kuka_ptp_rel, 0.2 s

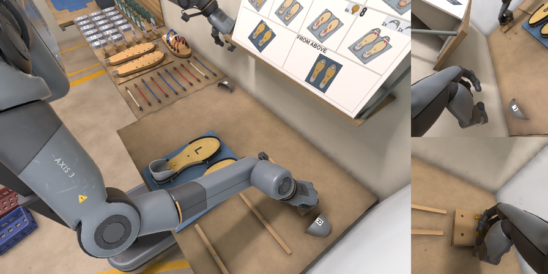R joints -1 36 -12 77 11 -42 44, 523 -481 867, 0 0 -100, 89 -46 0, 3, tips 17 31 107, 25 57 109, 6 43 74, -13 40 66. L joints 65 50 -79 90 78 -32 -18, 653 78 1057, 21 5 -98, -37 93 -3, 12, tips 17 -26 107, 26 -66 109, 6 -44 75, -13 -40 66. Torso joints 860. Base. Camera 199 -577 1529, 27 54 -79, 86 -51 -6

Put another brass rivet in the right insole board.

R: PTP_REL {A1 -0.19, A2 0.22, A3 0.14, A4 0.68, A5 0.17, A6 -0.46, A7 -0.03}
R: GRIP(0.3)
R: SET_thumb({thumb_x 0.1, thumb_y 1.2, thumb_z 0.3})
R: SET_index({index_x -0.1, index_y -2.8, index_z -0.8})
R: SET_middle({middle_x 0.0, middle_y 0.0, middle_z -1.0})
R: SET_ring({ring_x 0.0, ring_y 0.0, ring_z -1.0})
L: PTP_REL {A1 -0.02, A2 0.05, A3 0.00, A4 0.06, A5 -0.02, A6 0.02, A7 0.02}
L: GRIP(12.4)
